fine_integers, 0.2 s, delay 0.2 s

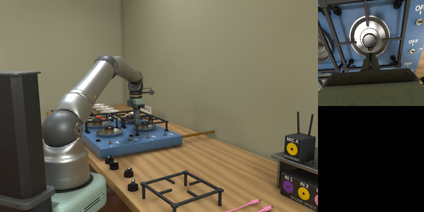R 732 101 960, 0 0 -100, -64 -77 0, 6. Base. Camera -657 -598 1307, 91 38 -17, 38 -93 -1
73223,10142,96009,29550,-10615,84,550,0,0,0

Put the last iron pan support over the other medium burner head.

73224,10140,95810,29549,-10614,83,1750,-1,1,3
